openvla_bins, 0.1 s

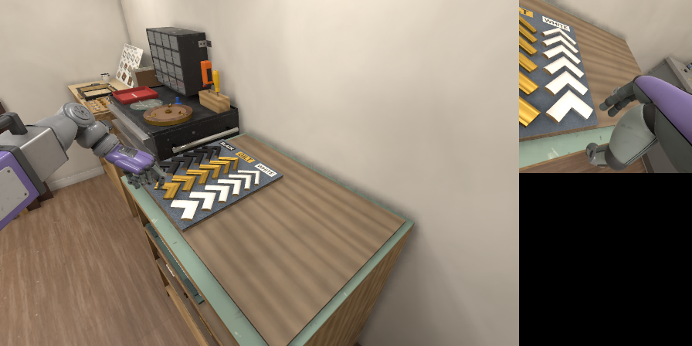R -311 31 715, 2 81 59, 100 -2 0, 50, tips 15 15 122, 24 80 123, 6 80 122, -8 31 78, -18 32 70. Base. Camera 590, 1 -82 -57

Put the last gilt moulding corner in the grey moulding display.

done
